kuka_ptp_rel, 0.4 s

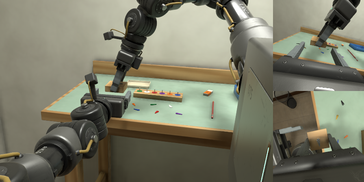R joints -23 121 30 124 -62 11 -40, 466 -431 941, 34 3 -94, 10 -100 0, 59. L joints 75 -14 -96 77 7 -6 -104, 461 -374 930, 10 -99 0, -99 -10 0, 90. Torso joints 571. Camera 204 319 1193, 24 -92 -32, -96 -26 3

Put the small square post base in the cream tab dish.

R: PTP_REL {A1 3.07, A2 -4.97, A3 -6.03, A4 -15.07, A5 -6.63, A6 -1.30, A7 -3.41}
R: GRIP(47.1)
L: PTP_REL {A1 0.22, A2 4.06, A3 -0.07, A4 5.82, A5 0.22, A6 -1.70, A7 -0.44}
